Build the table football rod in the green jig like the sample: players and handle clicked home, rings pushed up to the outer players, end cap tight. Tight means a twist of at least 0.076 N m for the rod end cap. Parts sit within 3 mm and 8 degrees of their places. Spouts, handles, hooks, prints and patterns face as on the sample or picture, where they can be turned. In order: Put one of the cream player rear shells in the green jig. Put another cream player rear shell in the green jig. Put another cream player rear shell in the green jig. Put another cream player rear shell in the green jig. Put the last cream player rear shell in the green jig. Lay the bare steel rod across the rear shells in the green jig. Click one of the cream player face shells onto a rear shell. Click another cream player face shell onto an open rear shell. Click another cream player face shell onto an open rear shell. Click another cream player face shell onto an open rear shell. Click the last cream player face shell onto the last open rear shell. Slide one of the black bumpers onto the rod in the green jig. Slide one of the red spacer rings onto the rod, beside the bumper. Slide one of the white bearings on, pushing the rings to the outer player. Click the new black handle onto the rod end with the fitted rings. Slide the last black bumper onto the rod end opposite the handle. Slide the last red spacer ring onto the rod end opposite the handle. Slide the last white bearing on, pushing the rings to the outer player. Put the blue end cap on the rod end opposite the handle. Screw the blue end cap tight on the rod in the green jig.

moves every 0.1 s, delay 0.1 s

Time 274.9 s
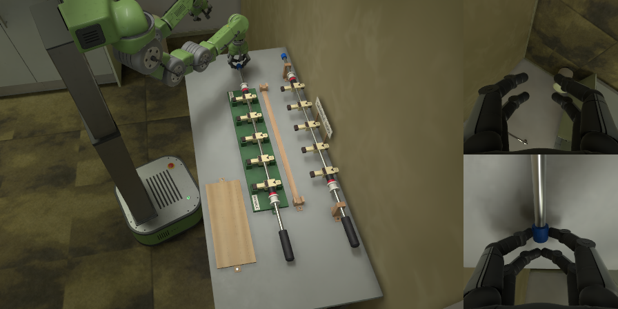C555 R503795589501599514401503483019t518483646i518518646m482506642r482494641e460724516 L455782676506579561420540455041t518528647i518472647m482472646r482528647e402745579

Rt500518493r500512495
hold
hold
hold
R499499497
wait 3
R498500498502500492500
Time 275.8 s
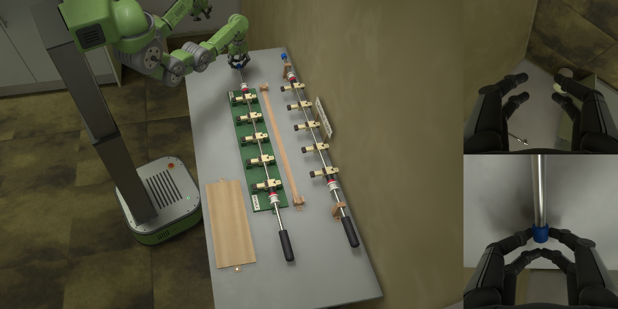C555 R503795589501599514401503483019t518483646i518518646m482506642r482495642e459724516 L455782676506579561420540455041t518528647i518472647m482472646r482528647e402745579

R497501497503500485500
R495500497503500482500
R496501498503500482500
R497500498502500488500
